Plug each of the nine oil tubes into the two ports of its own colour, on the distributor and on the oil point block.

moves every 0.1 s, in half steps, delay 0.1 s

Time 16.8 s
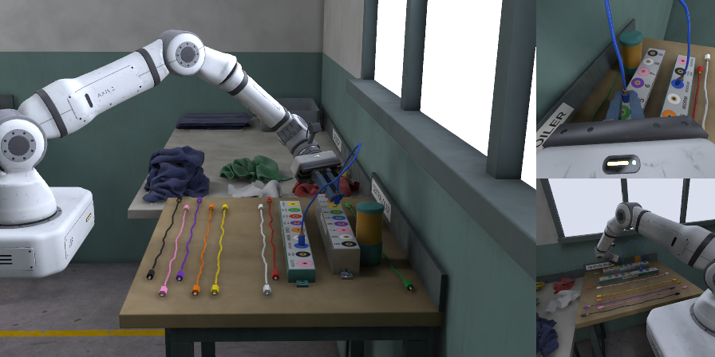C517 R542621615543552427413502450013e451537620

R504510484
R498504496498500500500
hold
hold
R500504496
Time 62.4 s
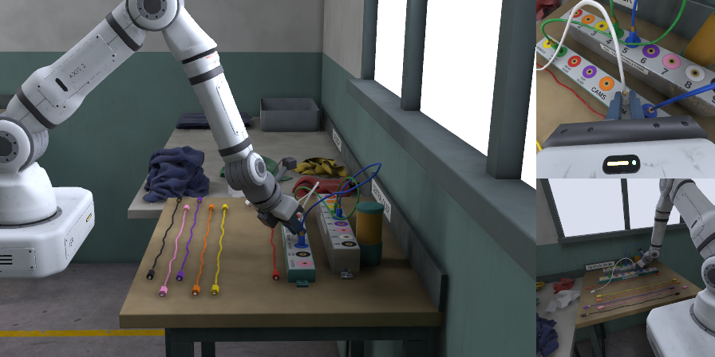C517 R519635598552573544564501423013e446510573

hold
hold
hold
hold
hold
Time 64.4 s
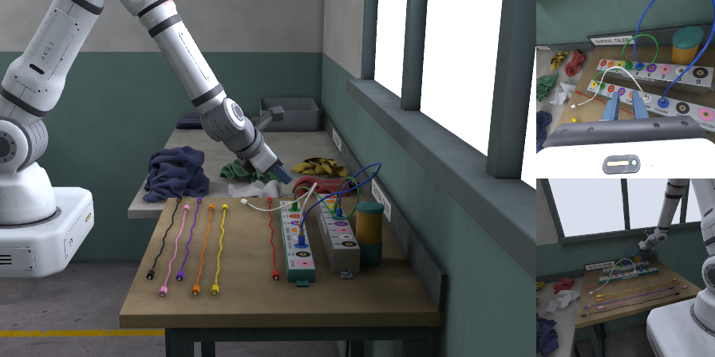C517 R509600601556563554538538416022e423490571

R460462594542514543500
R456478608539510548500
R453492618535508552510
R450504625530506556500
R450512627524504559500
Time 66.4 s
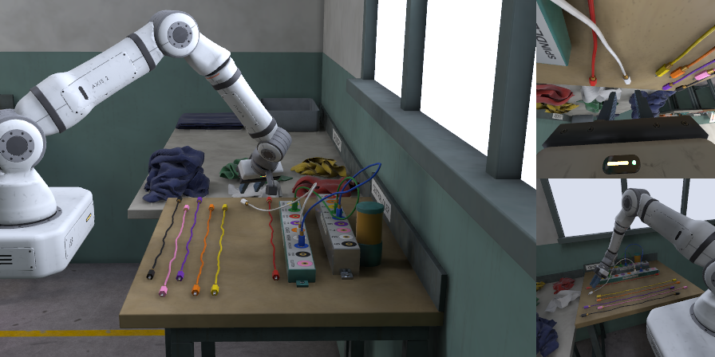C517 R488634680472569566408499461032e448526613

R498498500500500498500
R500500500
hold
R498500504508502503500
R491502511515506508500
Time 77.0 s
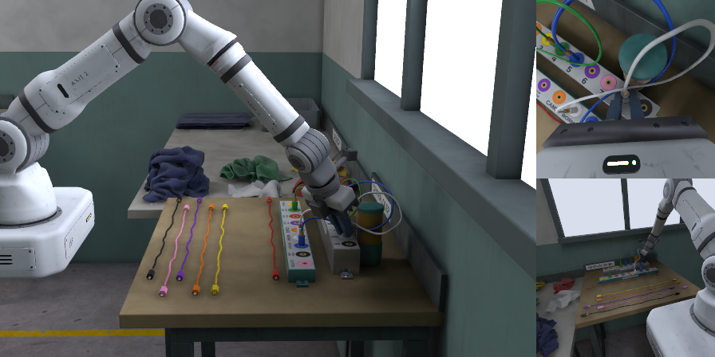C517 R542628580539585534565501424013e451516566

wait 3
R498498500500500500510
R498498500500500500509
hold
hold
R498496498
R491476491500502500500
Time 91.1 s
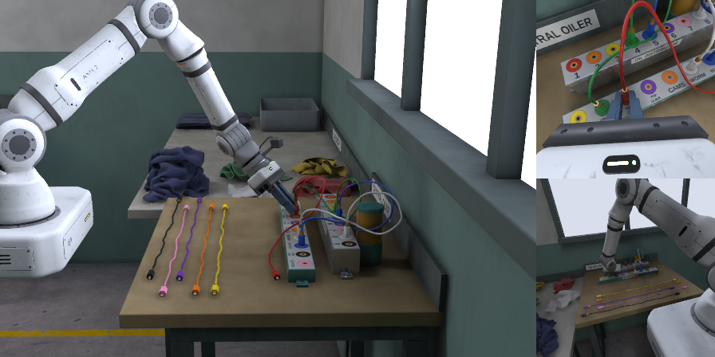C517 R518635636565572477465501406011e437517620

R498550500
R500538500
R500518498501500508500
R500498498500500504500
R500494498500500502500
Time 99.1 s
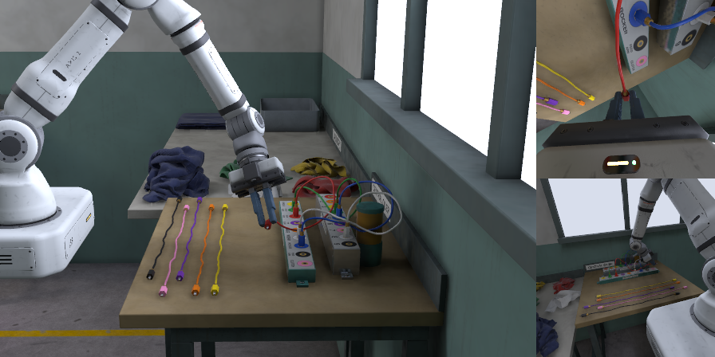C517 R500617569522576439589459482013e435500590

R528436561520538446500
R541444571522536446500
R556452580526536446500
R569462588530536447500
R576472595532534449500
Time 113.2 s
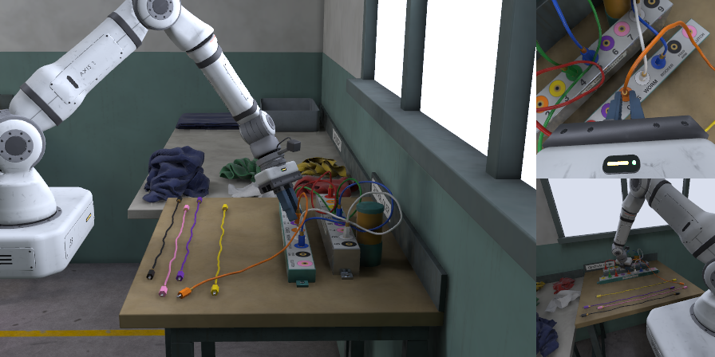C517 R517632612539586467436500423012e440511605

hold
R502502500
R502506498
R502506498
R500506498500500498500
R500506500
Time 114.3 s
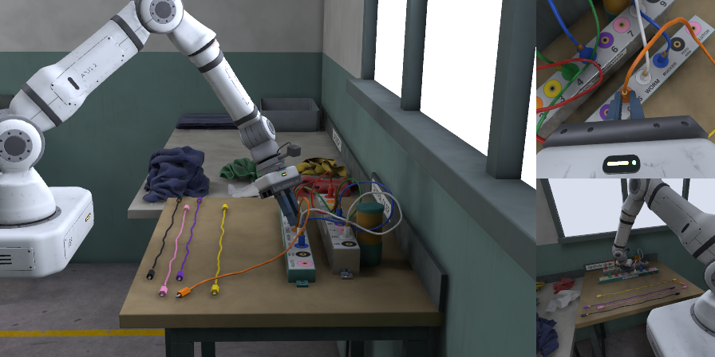C517 R518635611540586467436501423012e442513606

R500546500
R500540500
R500516500502498504500
R500500498500498502500
R500496498500500500500
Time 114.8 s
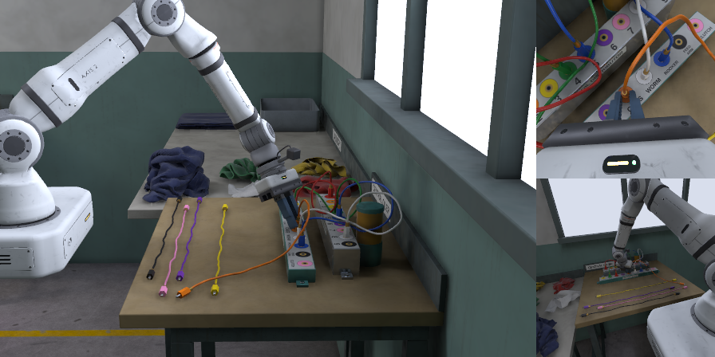C517 R518637611540585467436500423013e443514607

hold
hold
R500500500
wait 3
R500500500500500500510
R500500500500500500509
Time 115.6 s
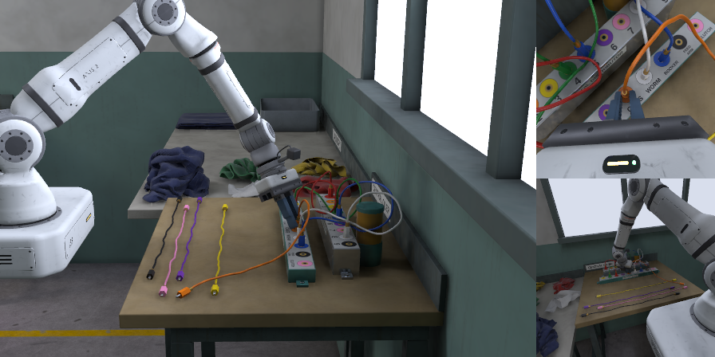C517 R518637611540585467436500423013e442514607

hold
hold
R498498500
R491482505
R482460514500498500500
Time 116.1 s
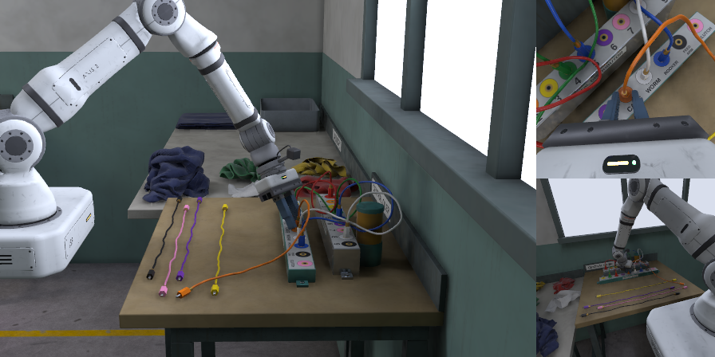C517 R517636611540586467436500423022e442514607

R480432516494490503500
R481408512483480506500
R485392506477468510500
R490384499470460515500
R482396480465458522500
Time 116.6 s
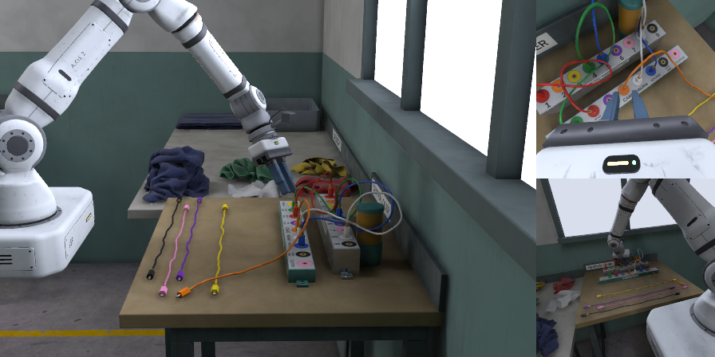C517 R513613614542583464452486413022e431502605

R470418463463458530500
R452448441462462538500
R438474423463468546500
R427498412466472553500
R420514403468478555534
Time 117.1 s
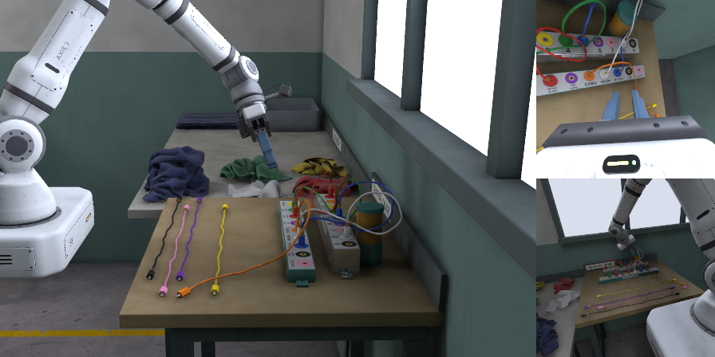C517 R501597600529581449496448415022e420492598

R416526399472482557500
R415534396477484562500
R417538397483488565500
R420538399487492567500
R424540401491496567500
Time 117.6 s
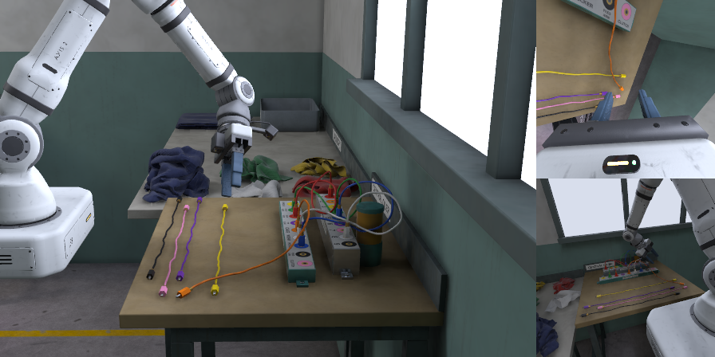C517 R478605572493576435542443430050e422492591

R430544402497498568500
R440548403505502567500
R450550408511506566500
R460548419514506556500
R469544432515506546500
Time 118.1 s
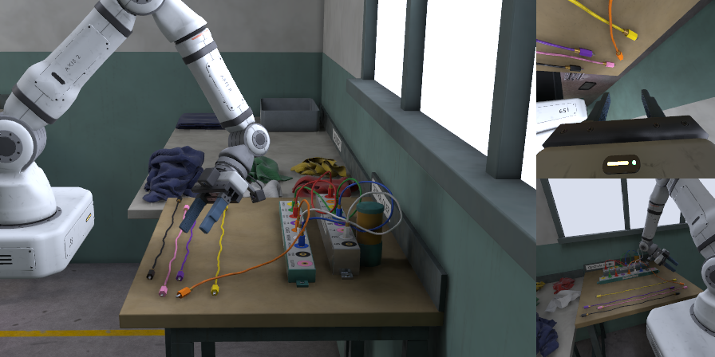C517 R462617547450560438567481428056e439503581

R479536453511506529500
R489530475506504517500
R495518491
R498506498
hold
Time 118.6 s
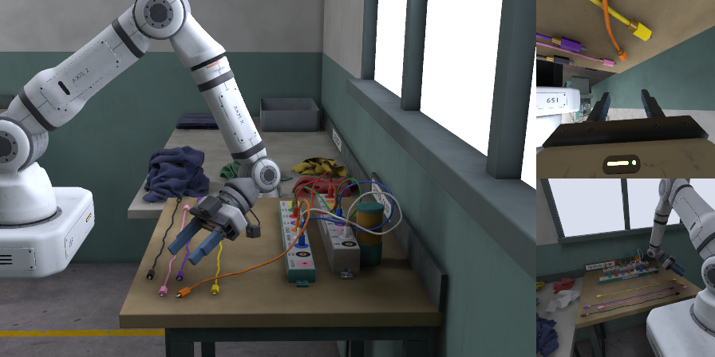C517 R458625538436553444566500425056e450514572

hold
R500500500500500500476
hold
R500500500
hold
hold
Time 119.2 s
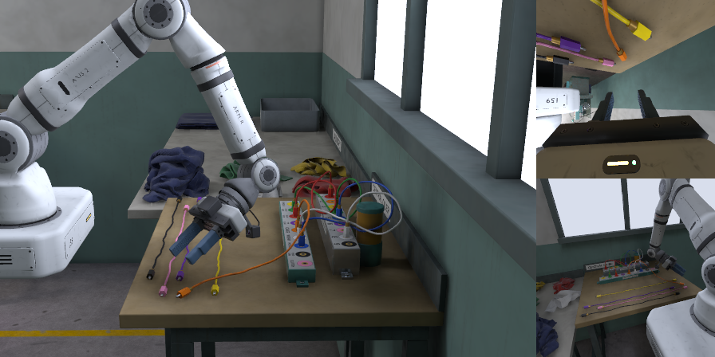C517 R458625538436553444566500425039e450514572

hold
hold
R500516502500498500500
R500536504
R502546504502498500500
R502548502
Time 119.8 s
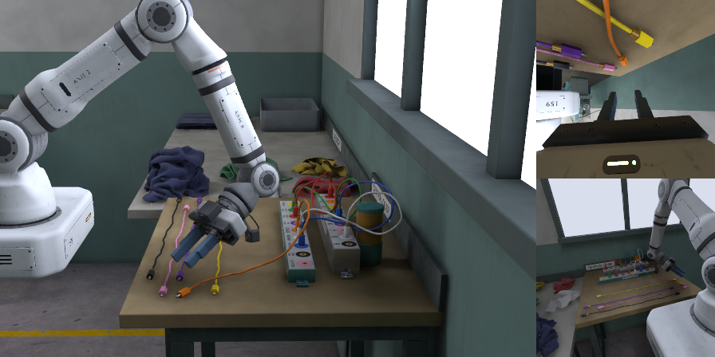C517 R458629538437553443567500426032e452516572

R500544500500498500500
R500538500
R500532500
R500526500
R498520500
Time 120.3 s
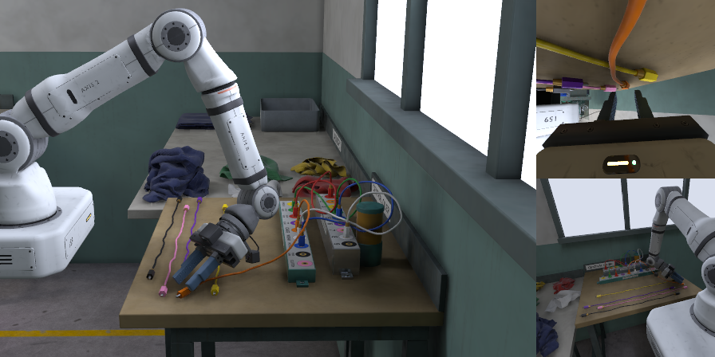C517 R458640539437553443568501427032e457525573

R500516500
R500510500
hold
R500500500500500498468
hold
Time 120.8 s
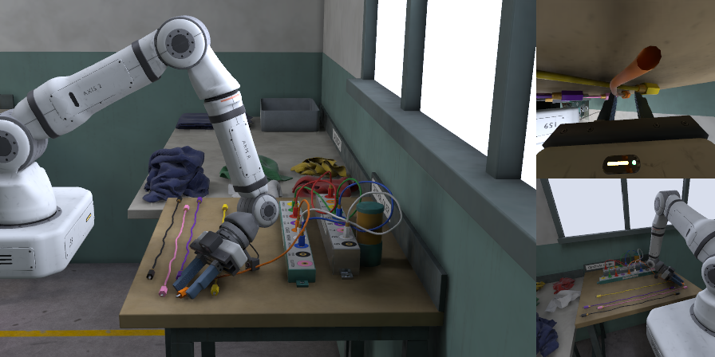C517 R458644539437553443568501426032e459528573

hold
hold
hold
hold
hold
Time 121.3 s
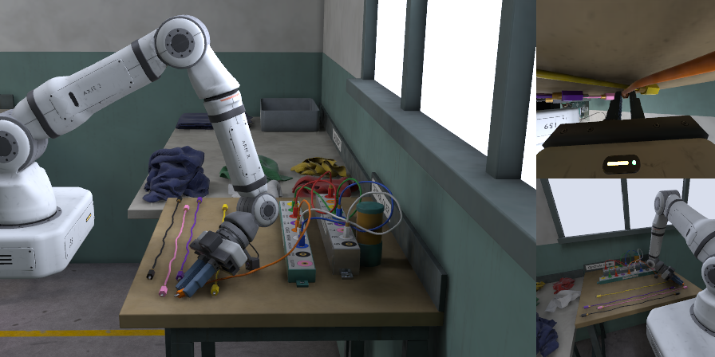C517 R458644539438553443568500426013e459527573

hold
R500484504
R500464514499500494500
R506450539494498483500
R511444564491498471500
R515442584490498461500
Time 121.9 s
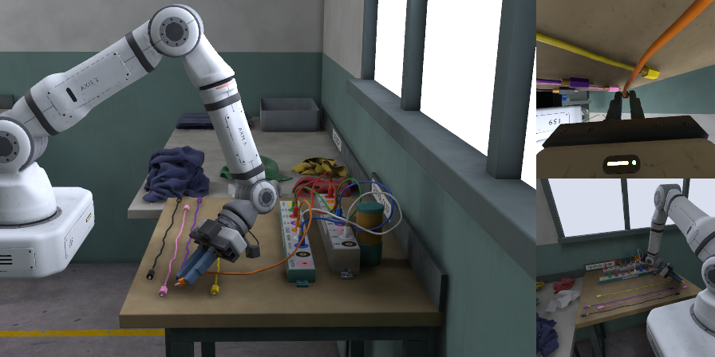C517 R459637542441556441568495427013e455520576

R516438594491498453500
R517436602496500447500
R522436609500502444500
R532438610506506442500
R544442611512512441500
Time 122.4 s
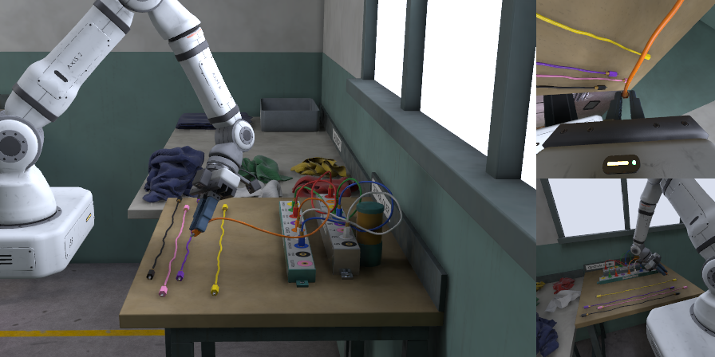C517 R464621569472572437558460429013e433500592

R557448611518516442500
R569452610522520442500
R583460605524524446500
R596466599527526451500
R607476590529526457500
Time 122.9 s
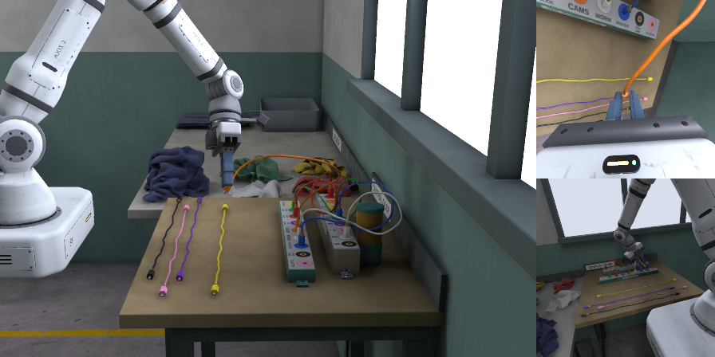C517 R480607599507587452519451415013e418491597

R614480585529528459500
R618484581528528463500
R618488579528526465500
R621492575526524469500
R621494573525520471500
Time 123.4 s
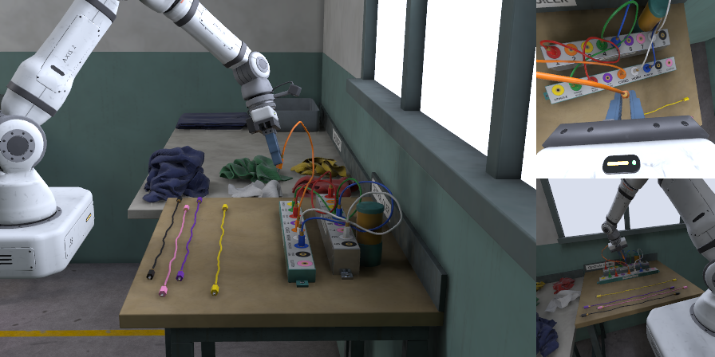C517 R510601623530591470481475405013e425497603

R621504571523514474500
R614514566518508478500
R589538552510504483500
R559562534505500488500
R525580515503498492500
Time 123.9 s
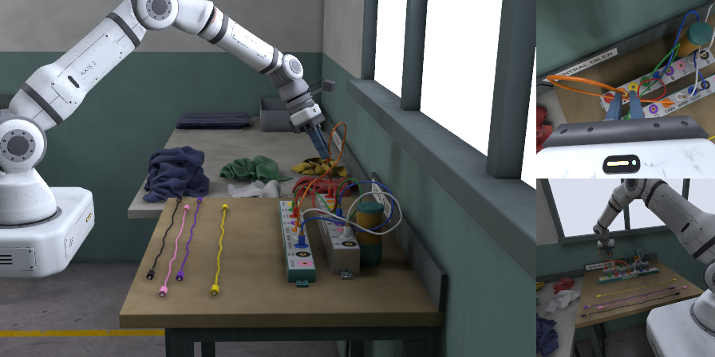C517 R539603642546587482466498406013e439513611

R500586500
R488576495
R488558495
R494534497
R498514500
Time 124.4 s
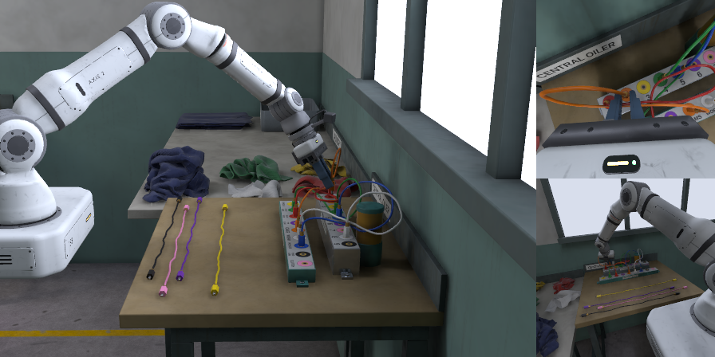C517 R541622643549586483467500406013e445522615

hold
hold
hold
R504504498
R506508497502502500500
R504508498
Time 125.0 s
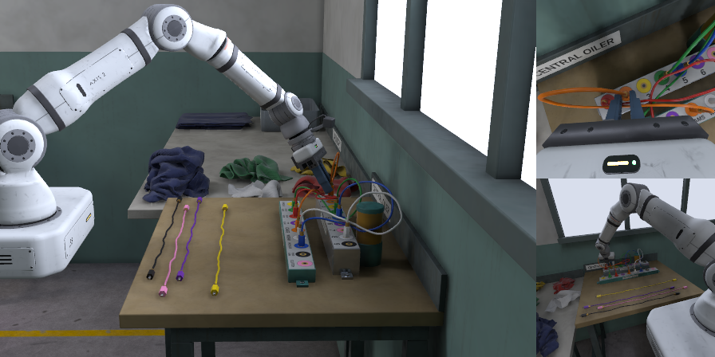C517 R541624643549586483467500406013e445523615

R502506500
R502508500
R500512500
R500518498
R500526500500500502500
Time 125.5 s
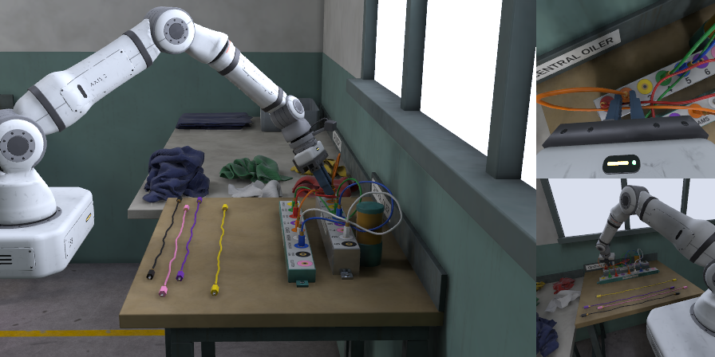C517 R541626643549586484466501406013e446524615

R500534500500500504500
R500542500501500506500
R500552500
R498556500501500508500
R498556500
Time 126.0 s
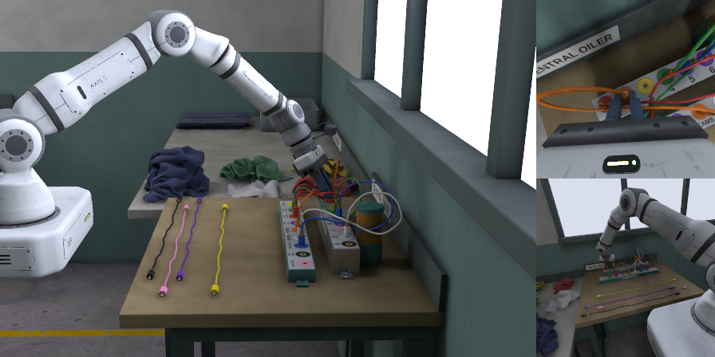C517 R541629643549586484466502406013e447526616

R498552500
R498528500499498506500
R500502500498498502500
R500498500
R500496500
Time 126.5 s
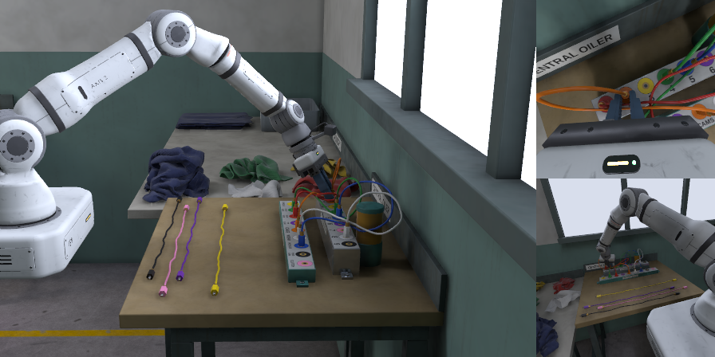C517 R541629643549586484466501406013e447526616

hold
hold
R500496500500500500510
R500496500500500500509
hold
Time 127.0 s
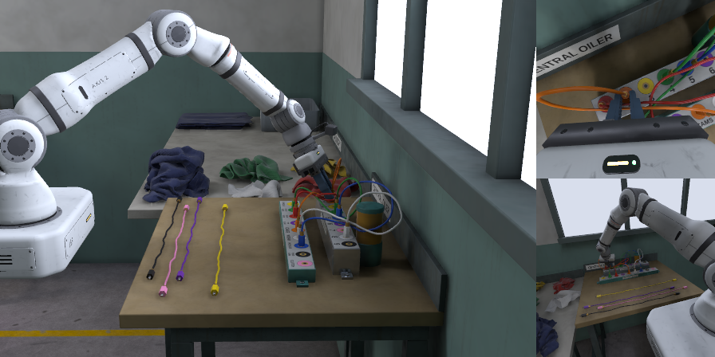C517 R541629643548586484466501406013e447526615

hold
R500502500
hold
R494490503
R483472506502502500500
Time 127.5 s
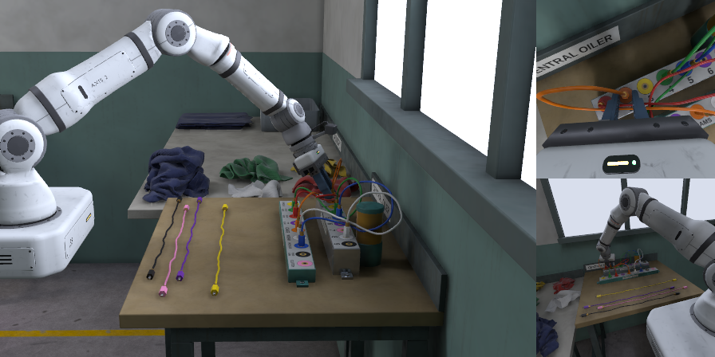C517 R541628643548586484466501406022e447525615

R475446507512508503500
R473418509525518509500
R473398507537524512500
R475388507547526515500
R469390511552524518500
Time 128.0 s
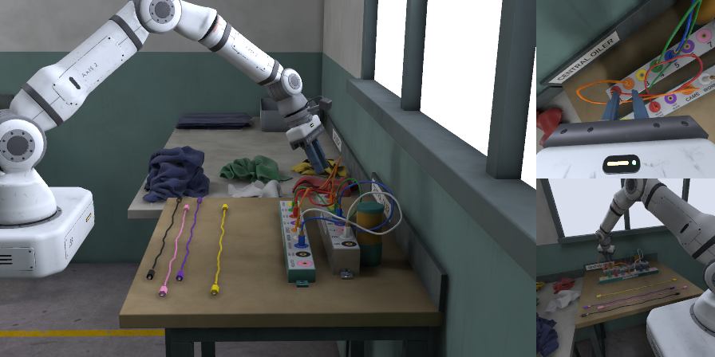C517 R535611645542590494455514412022e440513610

R458400516556522520500
R439418524556520524500
R420440532555518530500
R399468539553514534510
R385494544550512536500
